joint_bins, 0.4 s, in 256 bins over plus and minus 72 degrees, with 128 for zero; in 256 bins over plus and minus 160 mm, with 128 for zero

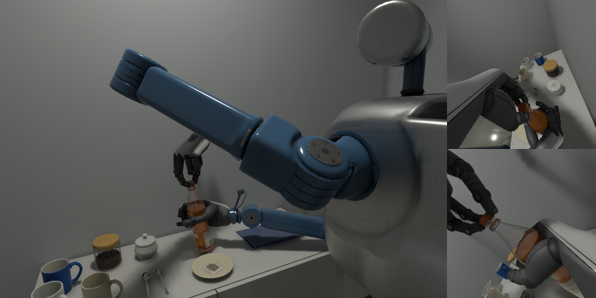R joints 34 3 -60 87 42 -11 75, 650 388 160, -18 98 -3, 98 18 5, 24, tips 24 17 176, 31 70 168, 8 55 144, -13 47 138, -39 128 154. L joints 126 38 -129 103 106 -107 167, 655 340 298, 1 0 -100, 42 -91 0, 20, tips 20 -45 176, 34 -84 177, 7 -87 177, -14 -61 80, -31 -59 72. Torso joints 448. Camera -350 626 636, 90 -39 -21, -40 -91 -5

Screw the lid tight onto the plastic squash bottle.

128 127 126 125 132 136 129 21 128 128 128 128 128 128 128 127 127 128 126 125 128 128 128 128 128 128 128 128 128 128 9 128 128 128 128 128 128 128 128 128 128 128 128 128 128 128 128
